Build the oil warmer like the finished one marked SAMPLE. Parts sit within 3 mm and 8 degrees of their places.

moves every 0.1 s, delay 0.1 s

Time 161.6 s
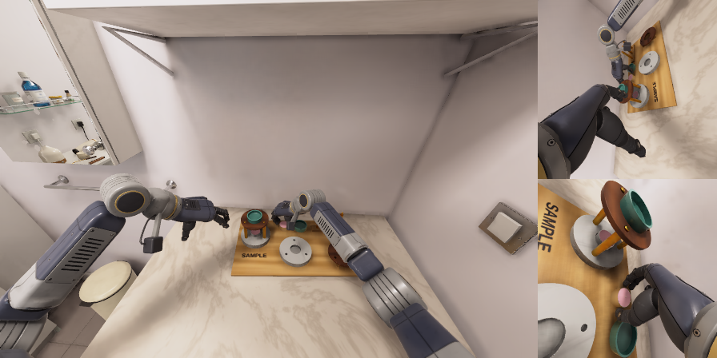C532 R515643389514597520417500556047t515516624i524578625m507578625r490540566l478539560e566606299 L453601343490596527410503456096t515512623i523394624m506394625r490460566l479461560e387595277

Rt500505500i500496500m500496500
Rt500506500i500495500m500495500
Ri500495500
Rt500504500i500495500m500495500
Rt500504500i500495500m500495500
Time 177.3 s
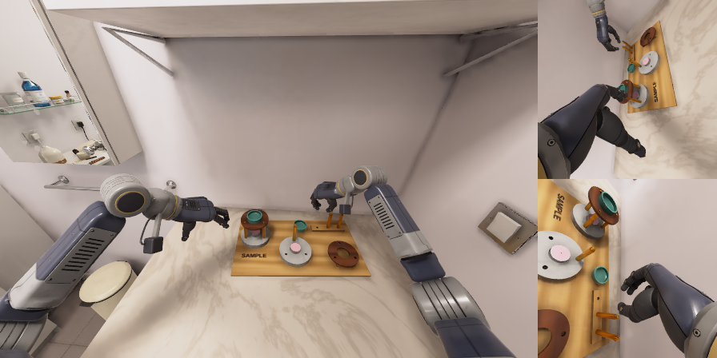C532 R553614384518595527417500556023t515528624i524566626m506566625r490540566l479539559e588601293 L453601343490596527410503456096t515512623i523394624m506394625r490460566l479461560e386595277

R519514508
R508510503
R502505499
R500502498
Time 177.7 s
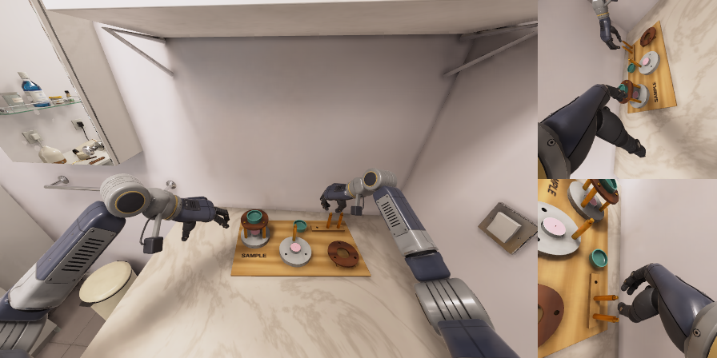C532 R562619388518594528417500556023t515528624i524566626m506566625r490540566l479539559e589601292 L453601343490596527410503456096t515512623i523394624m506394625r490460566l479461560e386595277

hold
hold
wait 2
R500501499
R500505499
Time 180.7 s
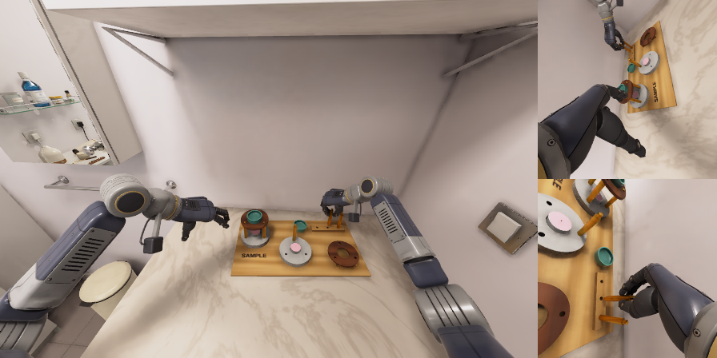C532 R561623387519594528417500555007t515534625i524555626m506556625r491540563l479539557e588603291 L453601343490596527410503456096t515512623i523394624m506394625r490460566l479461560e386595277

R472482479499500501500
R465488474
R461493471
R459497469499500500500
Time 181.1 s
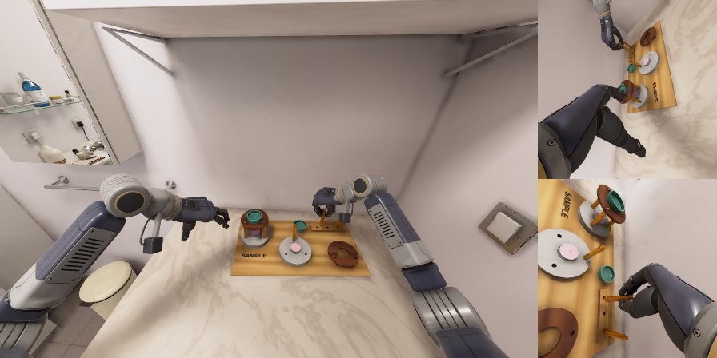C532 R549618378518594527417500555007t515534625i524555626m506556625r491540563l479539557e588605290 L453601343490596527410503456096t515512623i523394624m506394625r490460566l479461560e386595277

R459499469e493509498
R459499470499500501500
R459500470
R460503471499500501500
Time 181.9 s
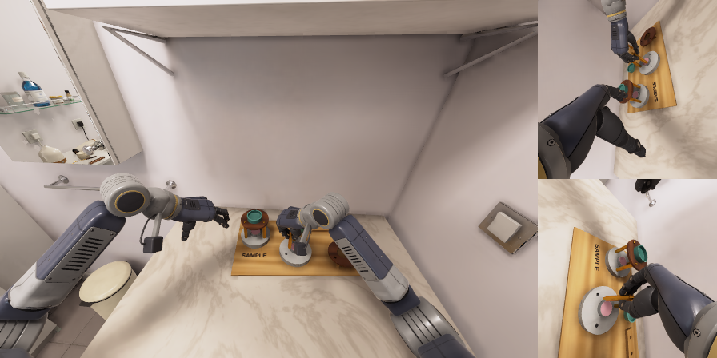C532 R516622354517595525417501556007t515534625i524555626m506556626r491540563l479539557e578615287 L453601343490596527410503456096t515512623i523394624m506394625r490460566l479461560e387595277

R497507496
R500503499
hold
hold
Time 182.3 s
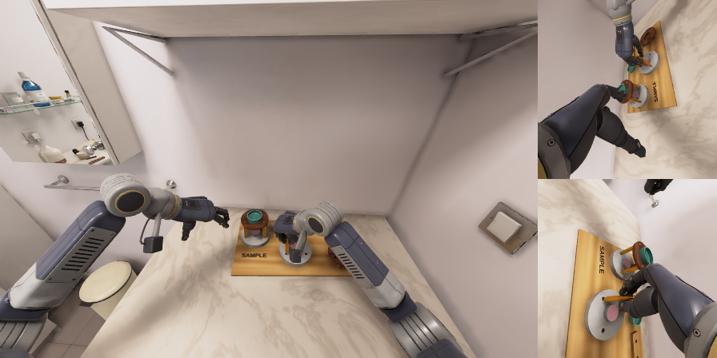C532 R515625354517595525417500556007t515534625i524555626m506556626r491540563l479539557e578617286 L453601343490596527410503456096t515512623i523394624m506394625r490460566l479461560e387595277

hold
hold
R500499498
R500500498
R500502498
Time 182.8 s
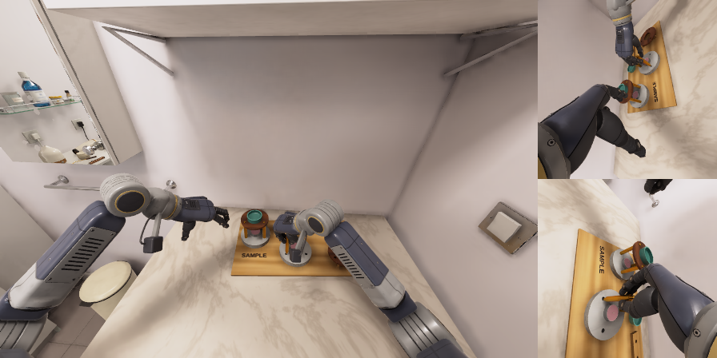C532 R515625354517595525417500556007t515534625i524555626m506556626r491540563l479539557e578617286 L453601343490596527410503456096t515512623i523394624m506394625r490460566l479461560e387595277

R500504499
R500505499
R501506499499500501500
R501506500
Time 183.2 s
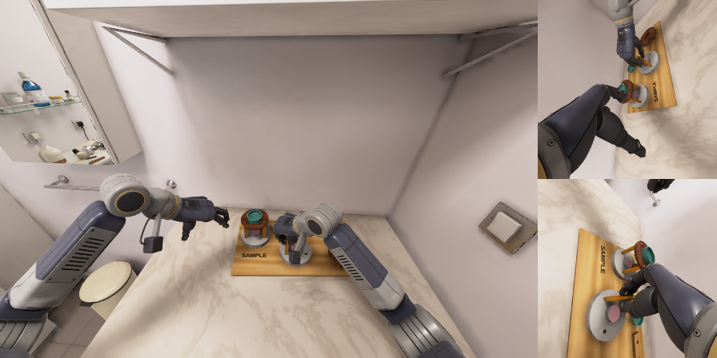C532 R514627354517595524417500556007t515534625i524555626m506556626r491540563l479539557e577618285 L453601343490596527410503456096t515512623i523394624m506394625r490460566l479461560e387595277

R501504500499500501500
R501502499500500501500
hold
hold
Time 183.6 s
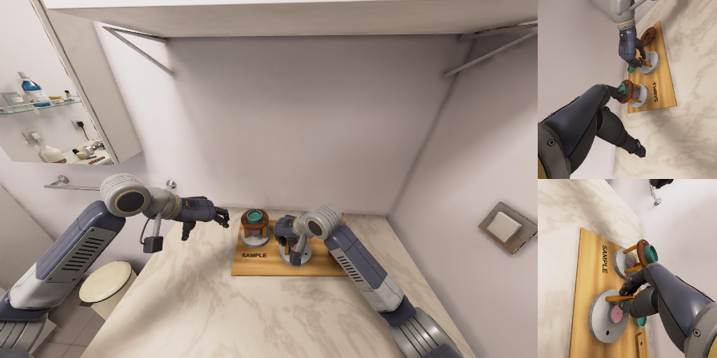C532 R514629354515596523417500556007t515534625i524555626m506556626r491540563l479539557e577619284 L453601343490596527410503456096t515512623i523394624m506394625r490460566l479461560e387595277

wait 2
Rt500502499i500499499
Rt501500500i500501500m500499500
Rt500498500i500502500m500502500
Rt500497500i500503500m500503500
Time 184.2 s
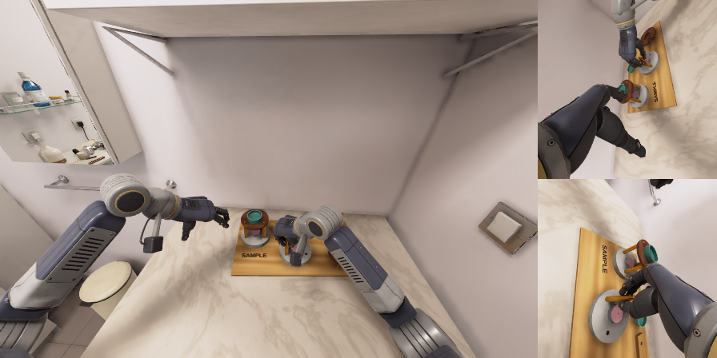C532 R514629354515596524417500556008t516533625i524555626m506557626r491540563l479539557e577619284 L453601343490596527410503456096t515512623i523394624m506394625r490460566l479461560e387595277

Rt500496500i500504500m500505500
Rt500493500i500510500m500508500r500500501l500500501
Rt500497500m500506500r500500502
Ri500505500l500500502
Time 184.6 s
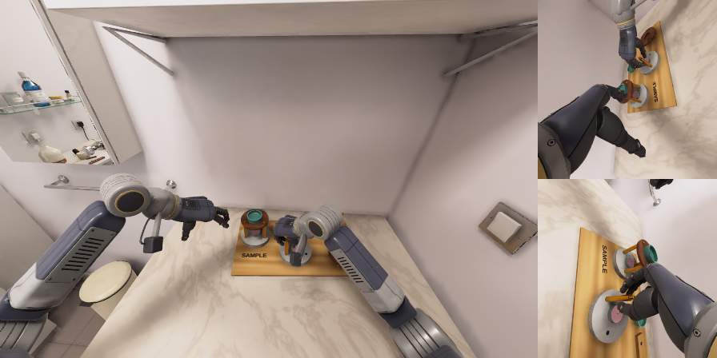C532 R514629354515596524417500556020t515528625i524563626m506563626r491540564l479539558e577619284 L453601343490596527410503456096t515512623i523394624m506394625r490460566l479461560e387595277

hold
Rr500500501
R501498499
R501494499
R501487499
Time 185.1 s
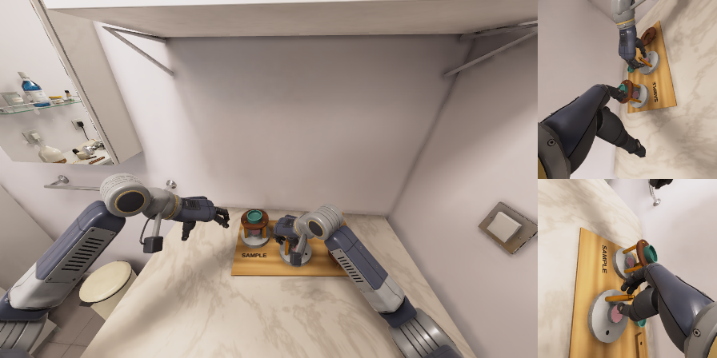C532 R515628354515596523417500556023t515528625i524565626m506565626r491540566l478539559e577618285 L453601343490596527410503456096t515512623i523394624m506394625r490460566l479461560e387595277

R500480499e503487511
R505477502
R513479506
R524485512501500500500
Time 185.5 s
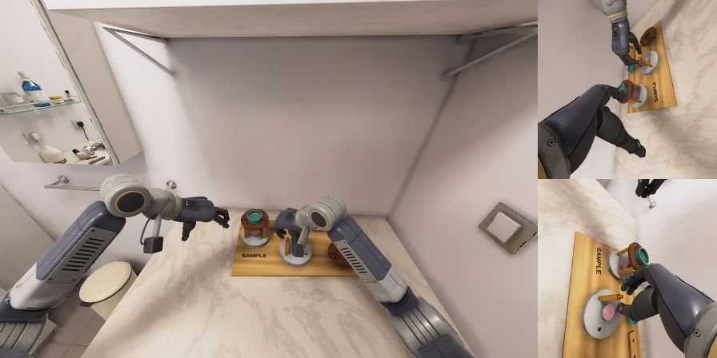C532 R516620355515596524417500556023t515528625i524565626m506565626r491540566l478539559e579614288 L453601343490596527410503456096t515512623i523394624m506394625r490460566l479461560e387595277

R536492519501500499500
R544496523501500499500
R546499525
R546499525501500499500
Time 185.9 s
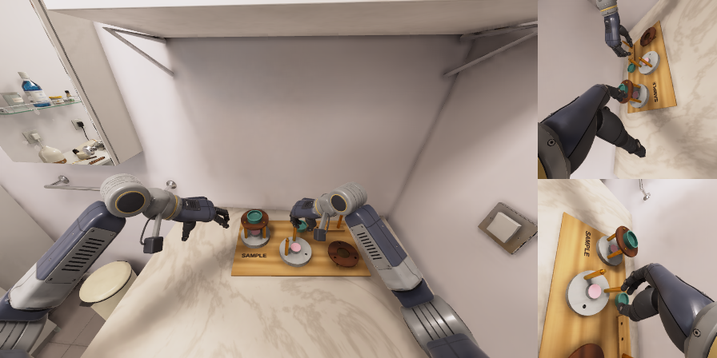C532 R532617364516596525417500555023t515528625i524565626m506565626r491540566l478539559e583611288 L453601343490596527410503456096t515512623i523394624m506394625r490460566l479461560e387595277

R546499525502500499500
R546499525
R546500525
R546500524502500499500
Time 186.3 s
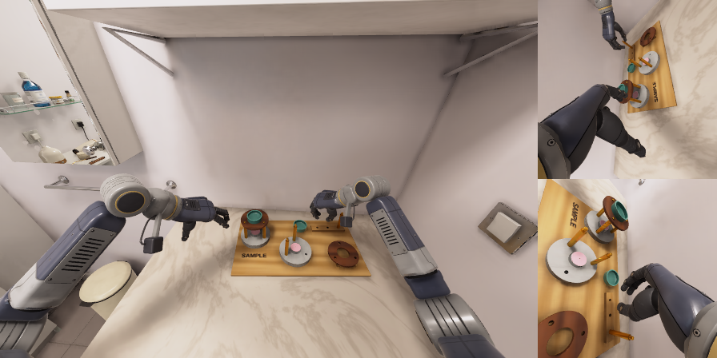C532 R552617375517595526417500555023t515528625i524565626m506565626r491540566l478539559e588608288 L453601343490596527410503456096t515512623i523394624m506394625r490460566l479461560e387595277

R546500524e510483505
R541501522
R532503517501500499500
R520506510
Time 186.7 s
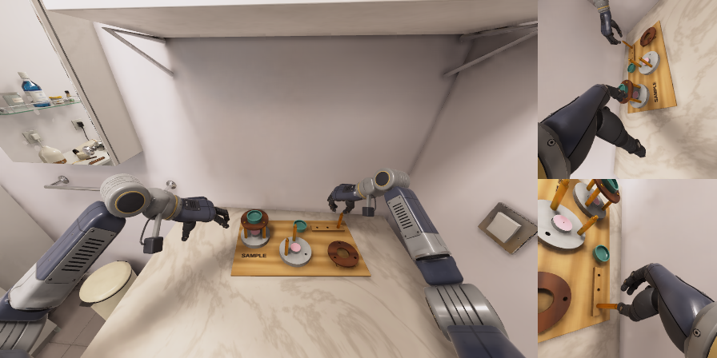C532 R571618386518594528417500555023t515528625i524565626m506565626r491540566l478539559e592600291 L453601343490596527410503456096t515512623i523394624m506394625r490460566l479461560e386595277

R509506504
R502504501
hold
hold
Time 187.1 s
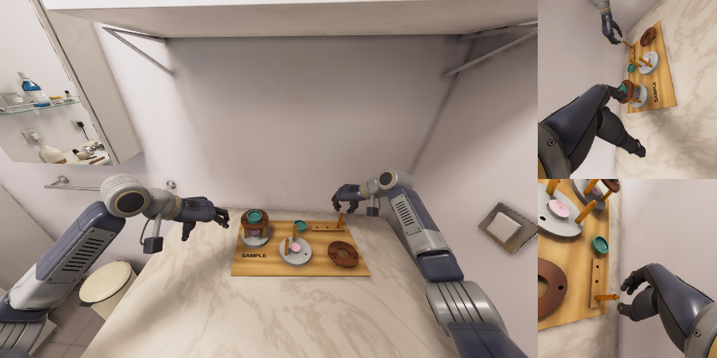C532 R574620388518594528417500555023t515528625i524565626m506565626r491540566l478539559e592599291 L453601343490596527410503456096t515512623i523394624m506394625r490460566l479461560e386595277

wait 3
R500502498
R500505498501501500500
R500511498
R499516498
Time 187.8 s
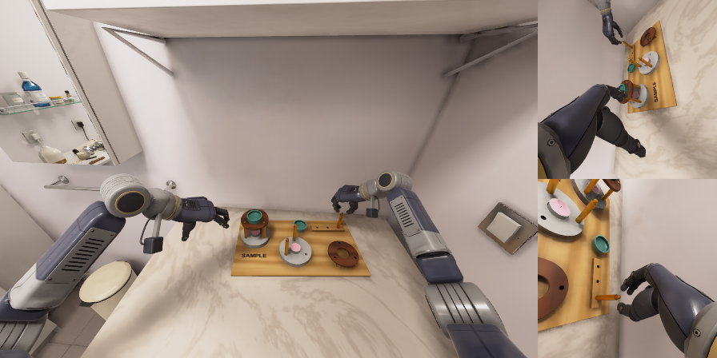C532 R574622388519594529417500556023t515528625i524565626m506565626r491540566l478539559e592602290 L453601343490596527410503456096t515512623i523394624m506394625r490460566l479461560e386595277

R499519499
R500518499
R500513499
R500506499
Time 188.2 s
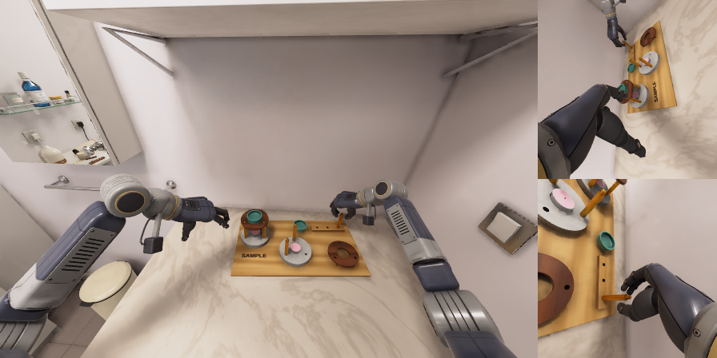C532 R574630388519594528417500556023t515528625i524565626m506565626r491540566l478539559e591605288 L453601343490596527410503456096t515512623i523394624m506394625r490460566l479461560e386595277

hold
R500500498
Rt500506500i500494500m500495500
Rt500507500i500493500m500494500
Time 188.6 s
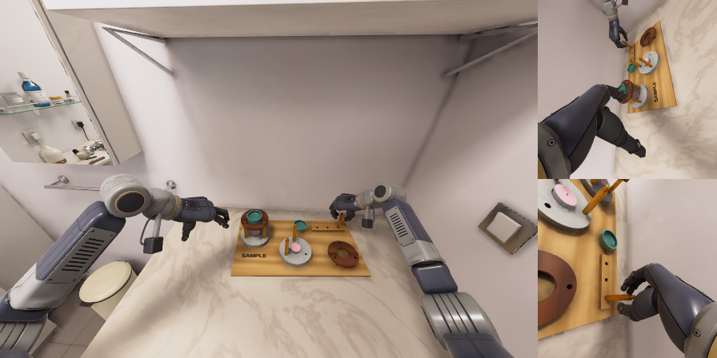C532 R574631388519594529417500556022t515528625i524565626m506565626r491540566l478539559e591605288 L453601343490596527410503456096t515512623i523394624m506394625r490460566l479461560e386595277

Rt500507499i500493499
Rt500506499i500493499m500494499
Rt500505500i500494500m500494500
Rt499499500i500495500m500497500
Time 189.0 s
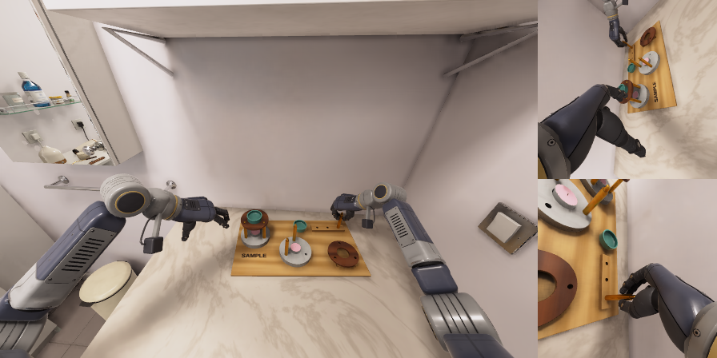C532 R574631388519594529417500556007t516535624i524557626m506558626r491540566l478539559e591605288 L453601343490596527410503456096t515512623i523394624m506394625r490460566l479461560e386595277

Rt500502499i499500499m500499499
Rr499500499l500500499
Rr499500498l500500498
R500497499t500503499
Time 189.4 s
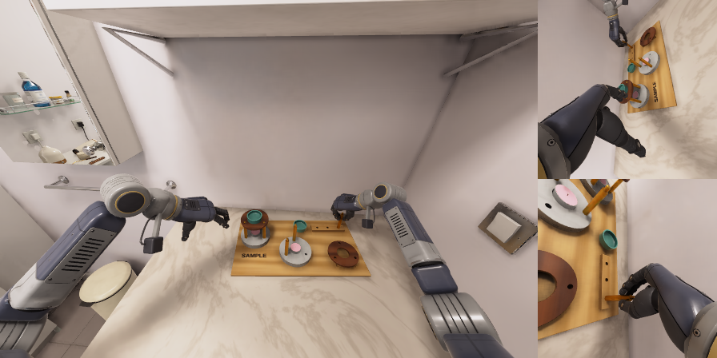C532 R574631388519594528417500556007t515534624i524556625m507558625r490540565l478539559e591605288 L453601343490596527410503456096t515512623i523394624m506394625r490460566l479461560e386595277

R500493499
R500488499
R499485498
R495485495
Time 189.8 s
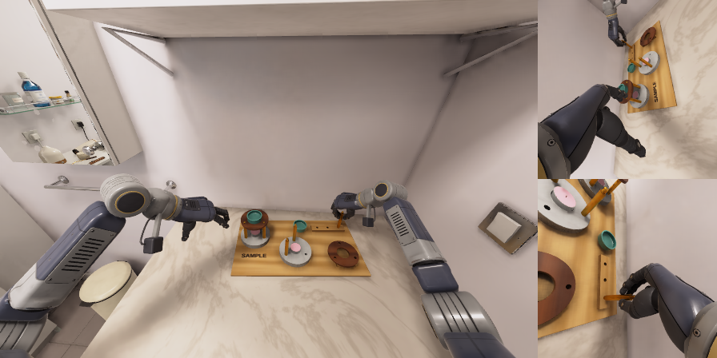C532 R574629388519594529417500556007t515535624i523557625m507558625r490540564l478539558e591604288 L453601343490596527410503456096t515512623i523394624m506394625r490460566l479461560e386595277

R489486490
R478490480499500500500
R468494472e501513490
R463497468499500500500
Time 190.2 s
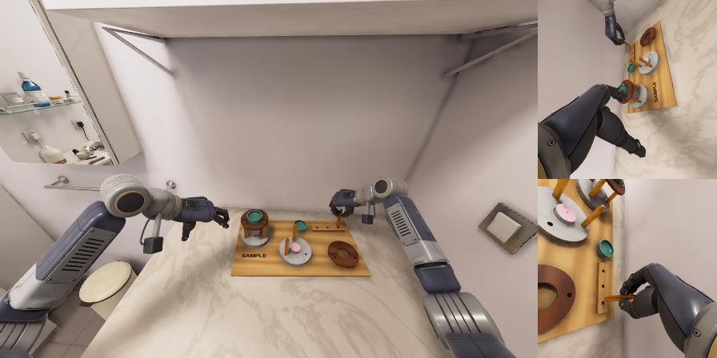C532 R567623382519594528417500556007t515535624i523557625m507558625r490540564l478539557e591607286 L453601343490596527410503456096t515512623i523394624m506394625r490460566l479461560e386595277

R461497466499500501500
R459497465498500501500
R459497465
R460497466499500501500
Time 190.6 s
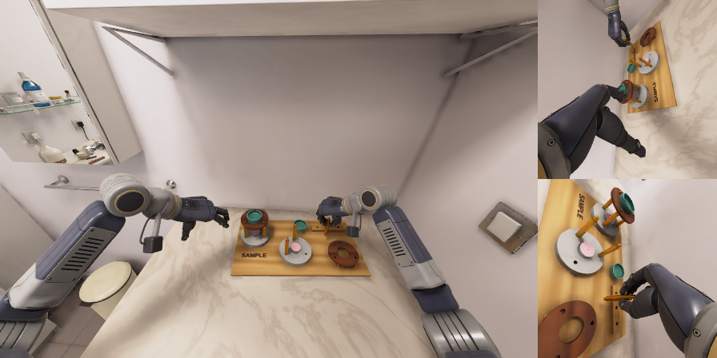C532 R552622369518595527417500556007t515535624i523557625m507558625r490540564l478539557e590612282 L453600343490596527410503456096t515512623i523394624m506394625r490460566l479461560e386594277

R462499468499500501500
R470502474499500501500
R479506481
R489507489
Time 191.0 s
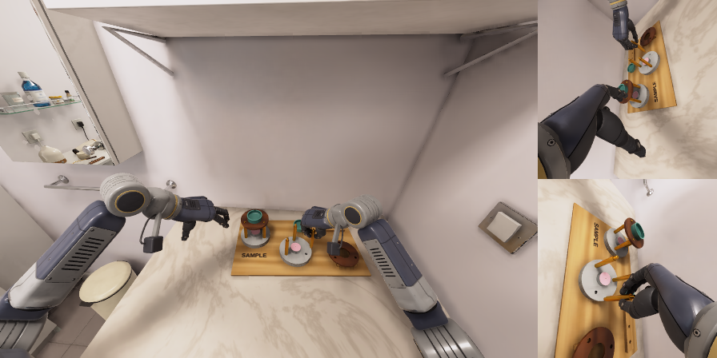C532 R536622356517595526417500556007t515535624i523557625m507558625r490540564l478539557e586618280 L453600343490596527410503456096t515512623i523394624m506394625r490460566l479461560e387594278

R497506496
R500503499
R501500499499500500500
hold
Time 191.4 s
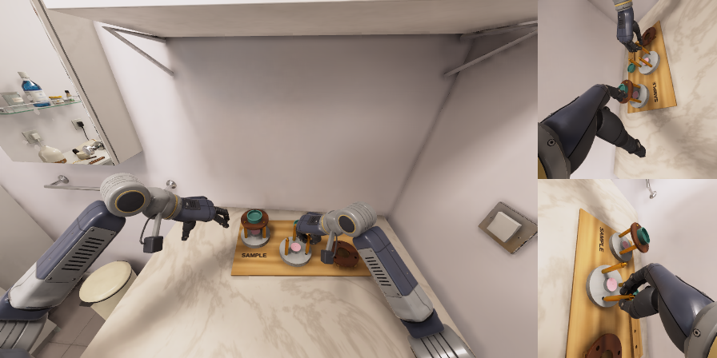C532 R533625354517595525417500556007t515535624i523557625m507558625r490540564l478539557e584620278 L453600343490596527410503456096t515512623i523394624m506394625r490460566l479461560e387594278

hold
hold
hold
hold
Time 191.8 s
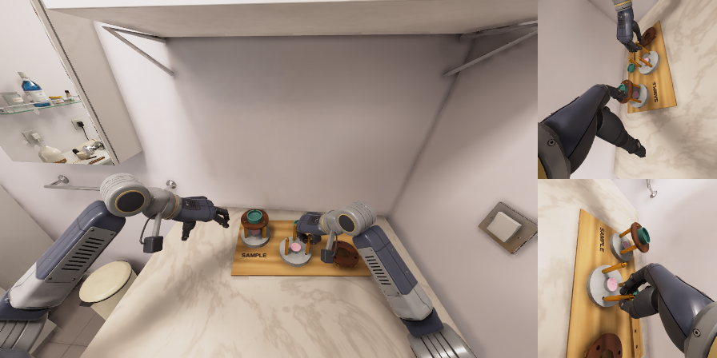C532 R533624353517595525417500556007t515535624i523557625m507558625r490540564l478539557e584620279 L453600343490596527410503456096t515512623i523394624m506394625r490460566l479461560e387594278

hold
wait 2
R500500500
R499501500
R499502500
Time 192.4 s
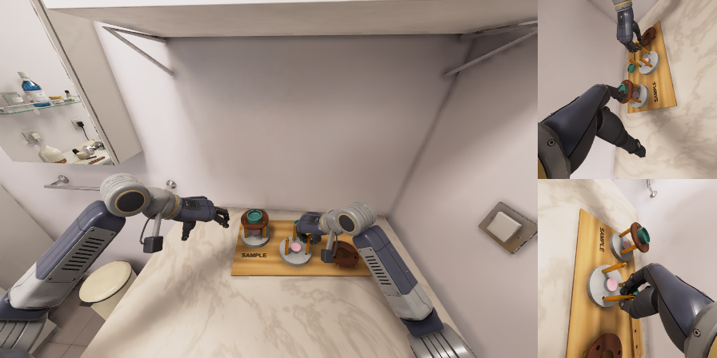C532 R533625354517595525417500556007t515535624i523557625m507558625r490540564l478539557e584620279 L453600343490596527410503456096t515512623i523394624m506394625r490460566l479461560e387594278

R499502499
R500503499
R500503499
R501504498501500501500
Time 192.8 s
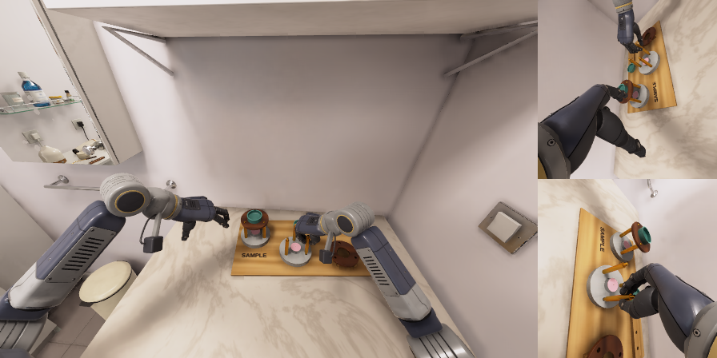C532 R532626354517595525417500556007t515535624i523557625m507558625r490540564l478539557e584620278 L453600343490596527410503456096t515512623i523394624m506394625r490460566l479461560e387594277

R502505498501500502500e502503493
R502504498501500502500
R502503498
R501502499501500501500
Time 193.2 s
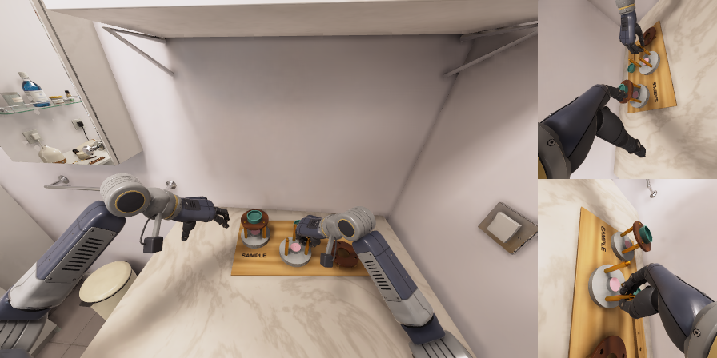C532 R533628354515595525417498556007t515535624i523557625m507558625r490540564l478539557e584622276 L453601343490596527410503456096t515512623i523394624m506394625r490460566l479461560e387595277

hold
hold
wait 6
R501500499t500501500m500499500
Rt501500500m500499500
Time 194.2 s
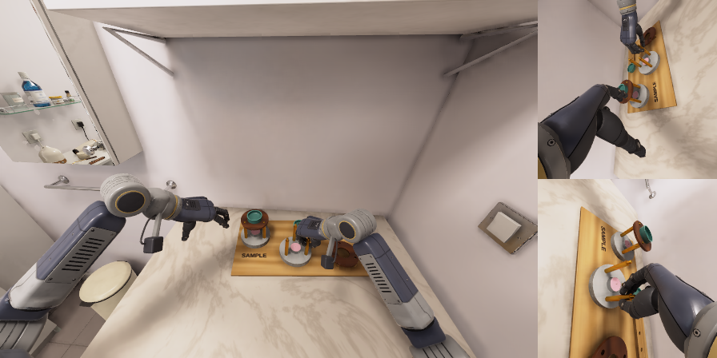C532 R533629354514595526417497556007t515535624i523557625m507558625r490540564l478539557e584622275 L453601343490596527410503456096t515512623i523394624m506394625r490460566l479461560e387595277

Rt500498500i500502500m500502500
Rt500497500i500503500m500503500
R500500499t500496500i500505500m500505500
Rt500495500i500506500m500506500r500500501l500500501
